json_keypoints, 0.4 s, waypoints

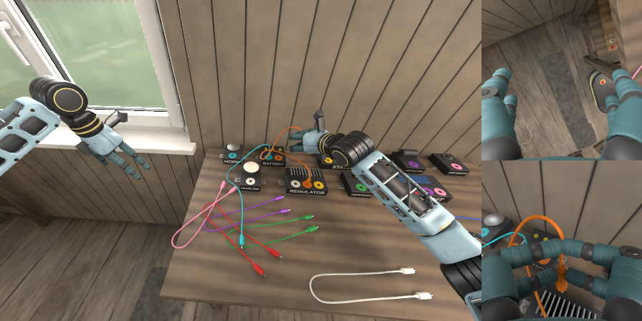R 668 -153 162, 84 31 -45, 39 -92 8, 0, tips 19 -4 107, 19 6 107, -19 11 106, -19 -11 107. L 489 378 162, 16 -6 -98, -35 -94 0, 112, tips 19 66 131, 19 -66 131, -19 -66 131, -19 66 131. Base. Camera 136 7 528, 73 6 -68, 8 -100 0
{"right": {"points": [567.2, -190.1, 216.3, 663.7, -143.7, 161.2, 671.4, -162.1, 162.9], "thumb": [18.6, -4.3, 106.7], "index": [18.6, 5.7, 107.5], "middle": [-18.6, 10.6, 106.3], "ring": [-18.6, -11.0, 106.6]}, "left": {"points": [469.5, 384.4, 280.7, 466.4, 315.7, 162.3, 511.8, 439.3, 162.7], "thumb": [18.6, 66.1, 131.1], "index": [18.6, -66.0, 131.1], "middle": [-18.6, -66.0, 131.1], "ring": [-18.6, 66.1, 131.1]}, "base": [0.0, 0.0, 0.000]}

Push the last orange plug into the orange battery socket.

{"right": {"points": [611.8, -135.0, 139.3, 718.3, -86.2, 111.8, 725.1, -105.0, 111.8], "thumb": [18.6, 9.8, 92.9], "index": [18.6, -15.1, 84.6], "middle": [-18.6, -9.6, 85.4], "ring": [-18.6, 9.8, 85.4]}, "left": {"points": [469.1, 384.8, 280.4, 466.1, 316.3, 162.0, 511.7, 439.8, 162.5], "index": [18.6, -66.1, 131.0], "middle": [-18.6, -66.1, 131.0]}, "base": [0.0, 0.4, 0.000]}
